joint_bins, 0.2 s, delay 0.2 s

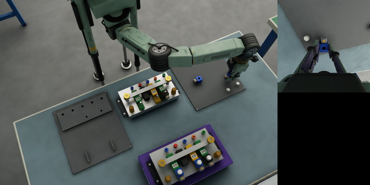R joints -6 110 -93 70 -70 94 2, 679 407 49, 0 0 -100, -96 29 0, 25. Torso joints 573. Base. Camera 1079 -246 1149, -41 17 -90, 41 91 -2

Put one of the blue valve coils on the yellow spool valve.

153 134 145 149 132 136 83 1 128 128 128 128
